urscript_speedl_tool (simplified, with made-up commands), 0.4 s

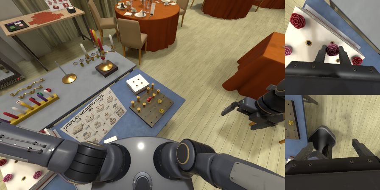R 431 448 167, 0 100 0, 84 0 -55, 110. L -775 716 99, 0 100 0, 16 0 99, 34. Base. Head -1 56. Camera 829, 0 83 56, 100 0 0

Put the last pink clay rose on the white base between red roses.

right: speedl(in_tool([0.000, 0.000, 0.000, 0.00, 0.00, 0.00]), a=5)
right: rq_move(0)
left: speedl(in_tool([0.001, 0.001, 0.048, 0.00, 0.00, 0.00]), a=5)
left: rq_move(188)
set_base([0.000, 0.000, 0.000])
set_head([0.00, 0.00])
